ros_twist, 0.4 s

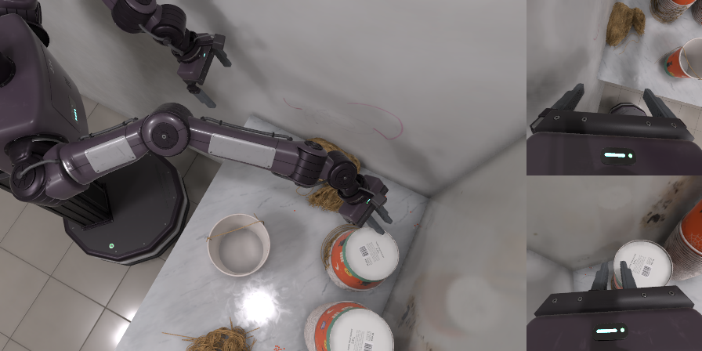R 768 -517 265, 44 -60 -67, -83 -56 -5, 22. L 496 -70 325, 35 -24 -91, -57 -82 0, 110. Camera 439 -617 1262, 9 29 -95, 95 -30 0

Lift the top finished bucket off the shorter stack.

right_twist: {linear: {x: 0.015, y: -0.014, z: -0.019}, angular: {x: 0.01, y: 0.00, z: 0.00}}
right_gripper: {position: 0.022}
left_twist: {linear: {x: 0.000, y: 0.001, z: 0.000}, angular: {x: 0.00, y: 0.00, z: 0.00}}
left_gripper: {position: 0.110}
